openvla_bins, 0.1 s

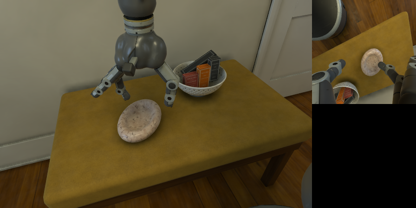R -30 -21 520, 2 74 67, -97 -15 19, 94, tips 0 -66 176, 30 123 158, 0 52 178, -30 123 158. Camera 543, -7 -77 -64

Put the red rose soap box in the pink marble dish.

136 119 142 130 137 137 126 128 130 128 128 128 128 128 125 128 128 128 128
